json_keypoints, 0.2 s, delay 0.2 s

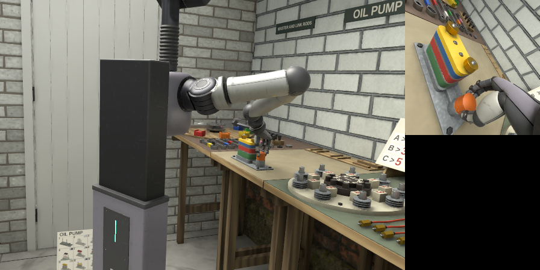R 430 -185 910, 1 0 -100, 99 -15 1, 28, tips 8 19 104, 22 58 105, 5 60 105, -8 35 48. Base. Camera -843 -846 1203, 79 60 -16, 61 -79 6
{"arm": {"points": [429.1, -185.4, 1030.5, 406.4, -181.4, 910.3, 453.7, -188.6, 910.6], "thumb": [7.9, 18.8, 104.1], "index": [21.9, 58.3, 105.4], "middle": [5.3, 60.2, 105.2], "ring": [-8.3, 34.6, 47.9]}, "base": [0.0, 0.0, 0.000]}

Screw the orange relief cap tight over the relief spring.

{"arm": {"points": [429.0, -185.9, 1030.9, 410.8, -183.1, 910.8, 449.0, -187.5, 911.0], "thumb": [10.8, 21.4, 103.8], "index": [20.8, 57.1, 104.9], "middle": [5.0, 58.6, 104.7], "ring": [-8.3, 34.8, 47.7]}, "base": [-0.1, 0.0, 0.000]}
